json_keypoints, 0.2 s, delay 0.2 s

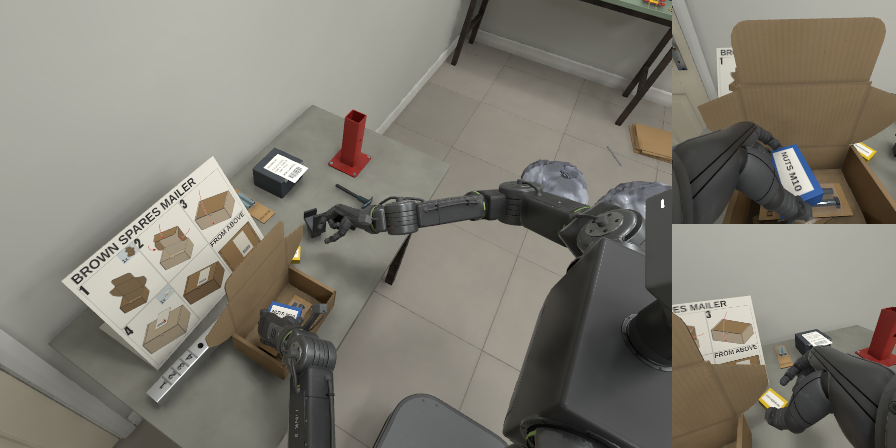R 580 -153 183, 41 58 -71, 82 -57 0, 19, tips 12 17 104, 13 61 105, 5 37 62, -9 34 55, -18 33 50. L 551 60 135, 18 -59 -79, -95 -31 1, 45, tips 12 1 105, 12 -76 106, 5 -37 53, -8 -34 48, -18 -34 44. Base. Camera 296 365 975, 27 -55 -79, -85 -52 7
{"right": {"points": [531.0, -221.9, 268.3, 563.7, -141.5, 183.1, 595.9, -164.2, 183.2], "thumb": [12.5, 17.1, 104.3], "index": [12.6, 61.3, 105.4], "middle": [5.4, 36.9, 62.1], "ring": [-8.7, 33.5, 55.4], "little": [-18.1, 32.6, 50.1]}, "left": {"points": [528.9, 131.4, 229.5, 519.8, 50.2, 135.8, 581.7, 70.6, 134.8], "thumb": [12.2, 1.1, 105.1], "index": [12.4, -75.8, 105.8], "middle": [5.4, -37.4, 53.1], "ring": [-8.1, -34.5, 47.9], "little": [-17.9, -34.2, 43.6]}, "base": [0.0, 0.0, 0.000]}

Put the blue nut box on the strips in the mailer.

{"right": {"points": [531.1, -223.1, 268.0, 563.7, -142.4, 183.0, 596.2, -165.2, 183.1], "thumb": [12.6, 16.7, 104.1], "index": [12.7, 60.6, 105.3], "ring": [-8.8, 33.5, 55.5], "little": [-17.6, 32.5, 50.4]}, "left": {"points": [537.1, 78.8, 219.5, 547.0, 1.7, 124.7, 592.1, 23.6, 124.8], "thumb": [13.5, -22.2, 106.2], "index": [14.1, -52.0, 104.0], "middle": [5.4, -37.5, 53.1], "ring": [-8.1, -35.0, 47.3], "little": [-17.9, -35.2, 42.6]}, "base": [0.0, 0.2, 0.000]}
